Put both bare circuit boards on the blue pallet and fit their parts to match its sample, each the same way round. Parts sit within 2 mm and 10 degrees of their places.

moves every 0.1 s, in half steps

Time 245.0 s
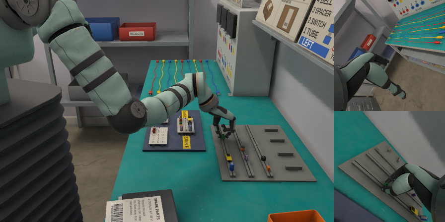C524 R546619465500600500600500492003t513528605i513551605m505536563e476572407 L412562571500600500461500408081t513510603i518411604m503411605e345556524

Rt500505500i500496500
Rt501503499i501498499m500500499
R498492499i501497499m500500498
R498482499m500500497
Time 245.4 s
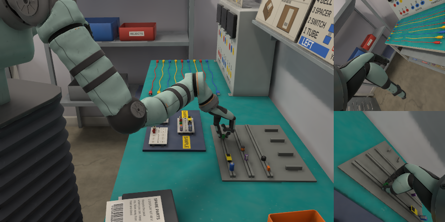C524 R546619465500600500600500492001t513530605i514550605m505537562e476572407 L412562571500600500461500408081t513510603i518411604m503411605e345556524

R498470499
R496458499500498500500i500498499m500500498
R492456499500488500500
R483462500501476498500
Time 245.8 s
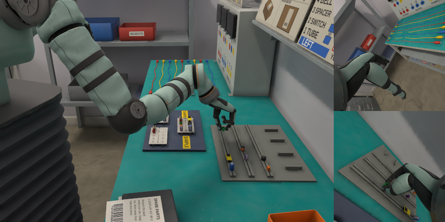C524 R545611465500600500600500496001t513530604i514550605m506537559e477571406 L412562571500600500461500408081t513510603i518411604m503411605e345556524

R474474501501462498500
R466484500500448500500e512472440
R459492501499440502500e515464433
R456496503500434500500
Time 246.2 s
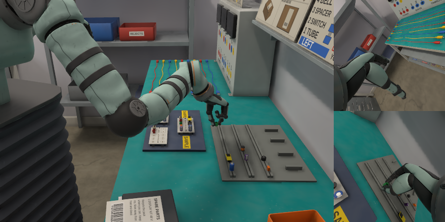C524 R538608466500600500595500533001t513530604i513550605m506537559e478566393 L412562571500600500461500408081t513510603i518411604m503411605e345556524

R454498502502430501500
R454496502501430503500
R454496504501430503500
R454498504502430501500
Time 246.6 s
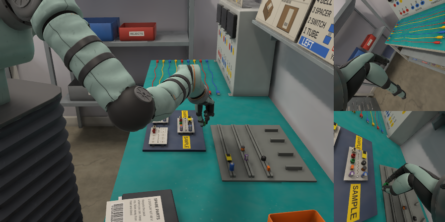C524 R528608466500600500564500576001t513530604i513550605m506537559e483555382 L412562571500600500461500408081t513510603i518411604m503411605e345556524

R456498503502430501500
R456496503500430500500e538442491
R454496502500430500500e534452500
R454496502501430503500e529466509
